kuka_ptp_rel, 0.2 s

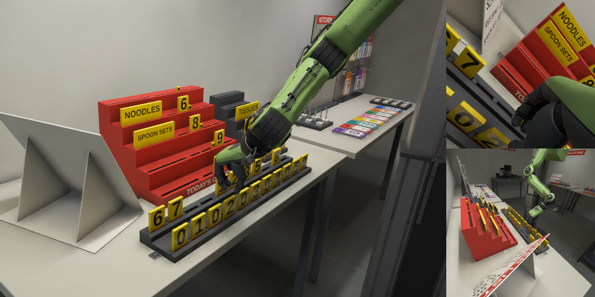R joints -11 35 78 -89 100, 235 -511 103, -25 3 -97, -25 -97 3, 18, tips 15 30 124, 24 64 126, 6 63 125, -10 40 66. Torso joints 933. Base. Camera 1010 -225 526, -86 -35 -36, -40 91 7

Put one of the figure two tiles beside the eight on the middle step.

PTP_REL {A1 0.59, A2 -0.21, A3 -0.98, A4 0.21, A5 -0.28}
GRIP(17.9)
